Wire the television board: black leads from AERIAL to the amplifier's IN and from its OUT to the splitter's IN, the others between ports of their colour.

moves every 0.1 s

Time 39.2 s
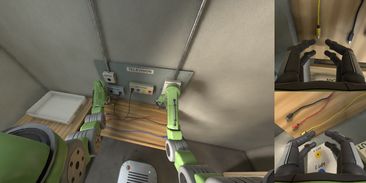C548 R554658357500597525425483564024t518480647i518520646m482521647r482480646e552636275 L429689389504600508480509402024t519520646i518480646m482480647r482520647e442625308 E509548

R568535493494529500500
R562533494495529503500
R553532495496529504500
R538531498497529505500
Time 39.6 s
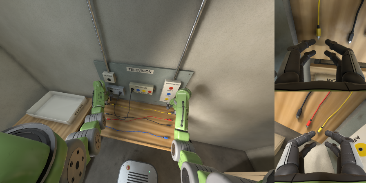C548 R577672355503598517458486590024t518480647i518520646m482521647r482480646e559637273 L428689388504600508480509402024t519520646i518480646m482480647r482520647e442625307 E509548

R524532501497529505500 L500499499
R512531505498529505500
R505530506499528505500
R502524505500524505500
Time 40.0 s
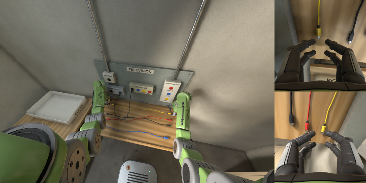C548 R582685357502599513497487599024t518480647i518520646m482521647r482480646e562637275 L429689388504600508480509402024t519520646i518480646m482480647r482520647e442625307 E509548

R501517503500518504500
R501509502500511502500
R500504501
hold
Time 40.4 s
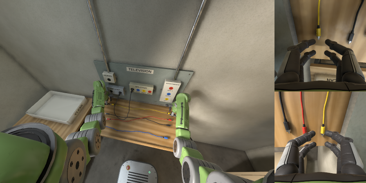C548 R582688358501599513511487599024t518480647i518520646m482521647r482480646e562636276 L428689388504600508480509402024t519520646i518480646m482480647r482520647e442625307 E509548

R500500499501500500500
hold
hold
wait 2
L500498498
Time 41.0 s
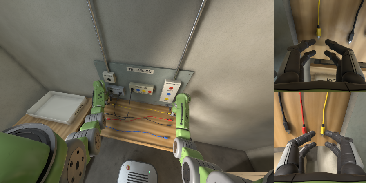C548 R582688358501599513511487598024t518480647i518520646m482521647r482480646e562637275 L429689388504600508480509402024t519520646i518480646m482480647r482520647e442625307 E509548

L500497496
hold
hold
hold
R497501501500501501500 L504499498
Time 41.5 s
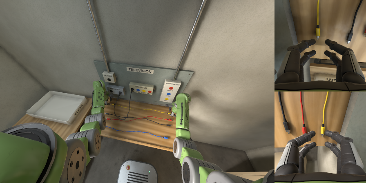C548 R582688358501599513511487598024t518480647i518520646m482521647r482480646e562637275 L428688388504600508480509402024t519520646i518480646m482480647r482520647e442626307 E509548

R494503503500503501500 L508499498
R490510506501504501500 L517501499
R488517508501505500500 L524504499
R491523507501503500500 L525512499500499499500
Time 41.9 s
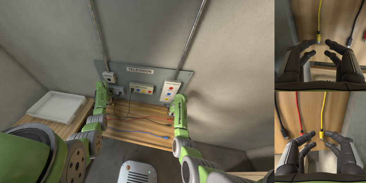C548 R579693361500599514516486598024t518480647i518520646m482521647r482480646e561636277 L435689388504600508480509402024t519520646i518480646m482480647r482520647e445627306 E509548

R496524505 L520519500
R499521502501501500500 L513524501
R500514501 L506524501
R500507500 L502519500
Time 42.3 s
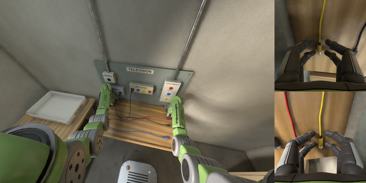C548 R577700363501599514518486597024t518480646i518520646m482521647r482480646e561636278 L441699388505600507481508402024t519520646i518480646m482480647r482520647e447627307 E509548

R500506497499500501500 L501512500
R500506495497500501500r500499501 L501506500
R500505494496500501500t500498501
R499504492495500501500t500496501r500496502
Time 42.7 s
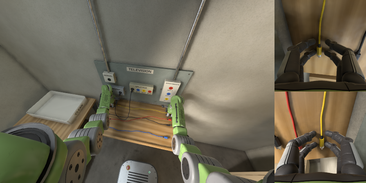C548 R577701363500599512518489598021t518483645i518520646m482521647r482484645e561635281 L440701390504600508481509402024t519520646i518480646m482480647r482520646e447627309 E509548

R498504491495500501500t500495502r500494502
R498504492496500501500t500494502r500493503
Rr500492503 Lr500499502
Rt500502501i500495500m500495500r500501502 Lt500495500i500505500m500506500r500497501
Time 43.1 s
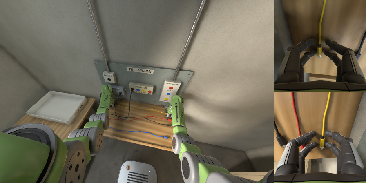C548 R577701361499600507518493598022t518482646i518520646m482521647r482484645e561635281 L440701390504600508481508402025t519520646i518480646m482480647r482521646e447627309 E509548

Rt500503501r500502501
Rt500504501i500495500m500495500r500503501 Lt500495500i500505500m500506500r500496501
Rt500504500i500495500m500495500r500503501 Lt500495500i500505500m500506500
Rt500505500i500495500m500495500r500503501 Lt500495500i500505500m500506500
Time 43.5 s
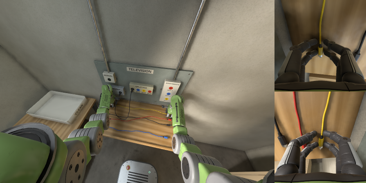C548 R577701360499600507518494598013t518486647i518515647m482516647r482487646e561635282 L440701390503600508481508402013t519514646i518485647m482486647r482519646e447627310 E509548

Rt500505500i500495500m500500499r500498501 Lt500495500i500505500m500506500r500496501
Rt500505500i500495500m500500499 Lt500495500i500505500m500506500
Rt500505500i500495500 Lt500495500i500505500m500501499r500501501
Rt500505500i500495500 Lt500495500i500505500
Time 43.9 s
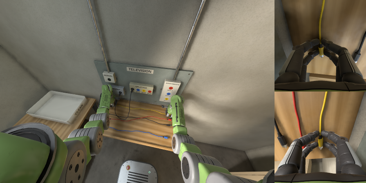C548 R577701361499600506519494598002t518492647i518510647m482516647r482486646e561635282 L440701390503600508481508402002t519509647i518491647m482490648r482518646e447627310 E509548

Rt500505500i500494500 Lt500494500i500506500
Rt500506500i500493499 Lt500494499i500507499
Rt500507499i500495499 Lt500498499i500508499
Rt500510495i500486493m500489496r500510496 L501506499t500490495i500514493m500512495r500490497
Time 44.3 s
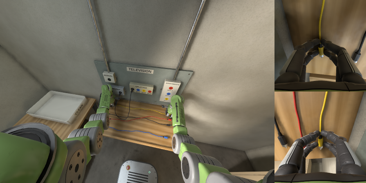C548 R577701361499600507518494598000t518493648i518509649m482516647r482486647e561635282 L441700390504600508481509402000t519508648i518492648m482489647r482519646e447626310 E509548

R500505499499500500500t500523486i500466479m500469485r500530484 L501506499500500500500t500476486i500533479m500530483r500470486
Rt500534475i500452461m500456469r500544468 Lt500465475i500546461m500543467r500456471
Rt500537472i500449456m500454465r500546464 Lt500462472i500549456m500545462r500453467
R500502499 L500503498m500545463
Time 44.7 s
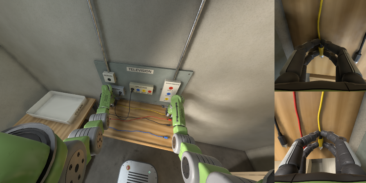C548 R577701360498600506518494598000t518494647i518508648m482513645r482489645e561635282 L441701390504600508481509402000t518506647i518493648m482492645r482516645e447627309 E509548

R500498497r500545465 L500500497t500464474r500455468
R498489496t500535474i500454459 L498494495
R496478494 L494485493
R491474493 L488480493
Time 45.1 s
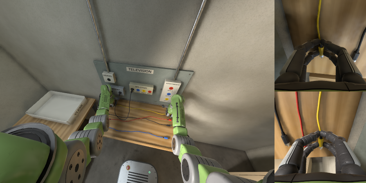C548 R576697358499600506518495598000t518496646i518505646m482513646r482490645e560635278 L439698387504600508481509402000t518506647i518493648m482492645r482516645e447628305 E509548

R484478495 L481482495
R480487499 L477489499
R480495502 L477496502
R485499503 L482500503
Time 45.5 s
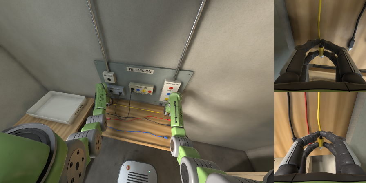C548 R569691358499600506518494598000t518496646i518505647m482513646r482490645e558636278 L431694388504600508481509402000t518506647i518493648m482492645r482516645e443627307 E509548

R491500502 L489500502
R496500500 L495499500
hold
L500498498
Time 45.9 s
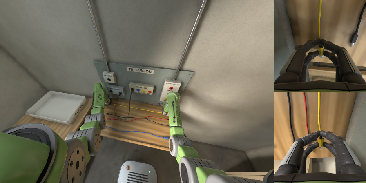C548 R566691358499600506518495598000t518496646i518505647m482513646r482490645e557635278 L428694388504600508481509402000t518506647i518493648m482492645r482516645e442626307 E509548

hold
hold
hold
R501500498 L500499497
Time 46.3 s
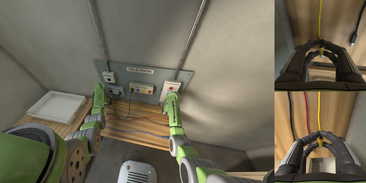C548 R566691358499600506518495598000t518496646i518505647m482513646r482490645e557635278 L428694388504600508481509402000t518506647i518493648m482492645r482516645e442626307 E509548

R501499497500499500500 L499499493
R500497493500496500500 L497499484500502501500
R500496489500492500500 L495498474501505502500
R499495485500486499500 L493497462502509503500
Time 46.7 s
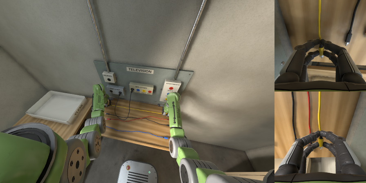C548 R565690356498600505513495599000t518496646i518505647m482513646r482490645e557636276 L427694382504600508478509403000t518506646i518493648m482492645r482516645e442630301 E509548

R498493483500479499500 L492494452502513504500
R497493480500474499500 L492488446502516505500
R498493480499472498500 L494482444503518505500
R498494481499471498500e498509489 L503477442503518505500e506508470
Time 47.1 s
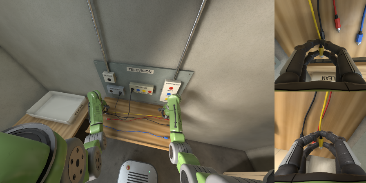C548 R564688350498600505480495598000t518496646i518505647m482513646r482490645e556639271 L424689362500599512457511410000t518506646i518493648m482492645r482516645e446639281 E509548

R498494481499471498500 L514474441504518506500e517511443
R497495481499471498500 L531472444505518506500e521508438
R497494481500471499500 L544472449506518505500e519503440
R497494480501471501500 L553472461505519504500e513499450
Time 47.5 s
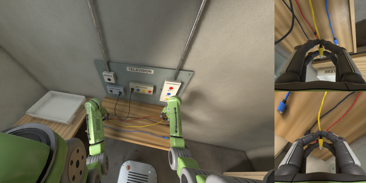C548 R563685342499600504442496581000t518496646i518505647m482513646r482490645e555641265 L434678341496598521436513425000t518506646i518493648m482492645r482516645e453643257 E509548

R497494481502471504500 L558473471506519504500e505497460
R498495481505471510500 L561474479506518504500e498496471
R498496481507471514500 L562475484506518503500e492496480
R498496481509472517500 L561475486506519503500e490496491
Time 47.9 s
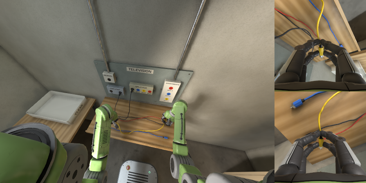C548 R561683335485598508415483550000t518496646i518505647m482513646r482490645e556644257 L458667332496595530418514445000t518506646i518493648m482492645r482516645e453641244 E509548

R499495483511474519500 L561475488506519503500e490498501
R500491487511479520500 L561476489505519502500
R501486493510485520500 L561476491503519502500
R502482503508492521500 L560475494501519502500
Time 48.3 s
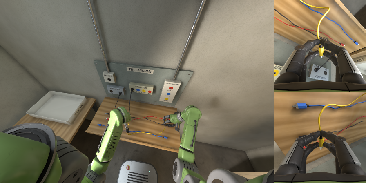C548 R560680330456588514413454518000t518496646i518505647m482513646r482490645e558644253 L483657328500593538406513469000t519506646i518493648m482492645r482516645e450640248 E509548

R504479512506496522500 L557475499499519501500
R505477520505498522500 L548476511496520500500
R506475524504498522500e512494516 L539477524494521500500e528474538
R506476524504498522500e523491527 L527481536492521500500e526467541
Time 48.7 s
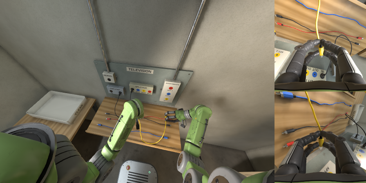C548 R561670337430569518431428510000t518496646i518505647m482513646r482490645e566641261 L503648332508594532401510496000t519506646i518493648m482492645r482516645e460633262 E509548

R506476525504498522500e514493517 L517485544491521500500e522465545
R505478525504498521500e522487527 L510489548490519500500e520466549
R505482525503498519500e521483527 L507492549490516500500e518468553
R505487524502498513500 L507494548489512500500e517467554
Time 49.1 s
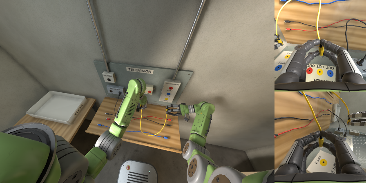C548 R563661348412544519456410504000t518496646i518505647m482513646r482490645e575636272 L509644350513598515403510521000t519506646i518493648m482492645r482516645e469619281 E509548

R504493522501499508500 L507495546489508500500e515466553
R502496518501499504500 L505494537490504500500e512468545
R501498513 L503494528492502500500e509474536
R500498507 L501495516495501500500
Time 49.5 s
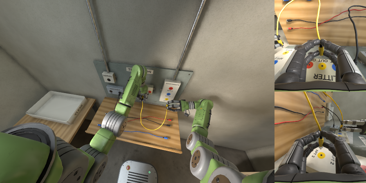C548 R565659355409537517463407502000t518496646i518505647m482513646r482490645e579630279 L512642365513599498404513527000t519506646i518493648m482492645r482516645e474605299 E509548

R500498503500500499500 L499496507497501500500
hold
L499499499501500499500
hold
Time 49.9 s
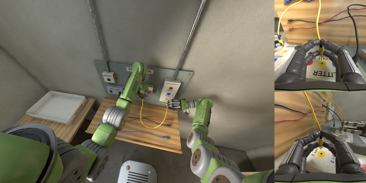C548 R565659357409537517463407502000t518496646i518505647m482513646r482490645e580629281 L513641367513599496405514527000t519506646i518493648m482492645r482516645e475603302 E509548

hold
hold
hold
R498499499 L498499499
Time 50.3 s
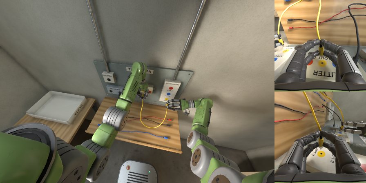C548 R565659357409537517463407502000t518496646i518505647m482513646r482490645e580629281 L513641367513599496405514527000t519506646i518493648m482492645r482516645e475603302 E509548

R497498499 L497499499
hold
L498500499
hold
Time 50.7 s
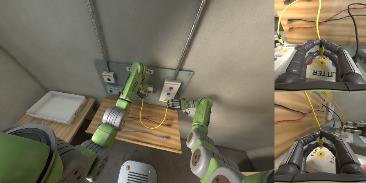C548 R565659357409537517462407502000t518496646i518505647m482513646r482490645e580629281 L513641368513599496405514527000t519506646i518493648m482492645r482516645e475603302 E509548

hold
hold
hold
R499499499 L499498499
R499499501 L499498500499500500500
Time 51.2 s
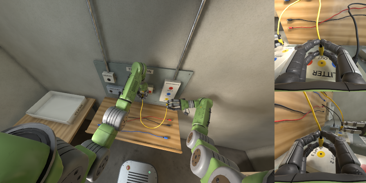C548 R565659357409537517463407502000t518496646i518505647m482513646r482490645e580629281 L513641368513599496405514527000t519506646i518493648m482492645r482516645e475603302 E509548

R499498504 L500498504
R500498506499500500500 L500498507
R500498508 L500499509
R501498509 L501499509
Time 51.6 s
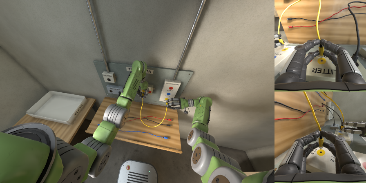C548 R565658360409537517463407503000t518496646i518505647m482513646r482490645e581627284 L513641371513599495405514527000t519506646i518493648m482492645r482516645e476601305 E509548

R501499509 L501499509
R501499508 L500499508
R500499507 L500499506
R500499505 L500499504
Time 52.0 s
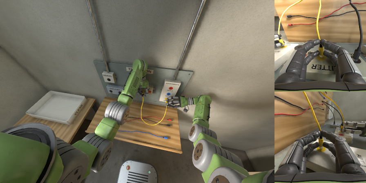C548 R566659364409537517463407503000t518496646i518505647m482513646r482491645e583623288 L514641374513599495405514527000t519506646i518493648m482492645r482516645e477600309 E509548

R500499504r500543466 L499499504
R500499504
hold
hold
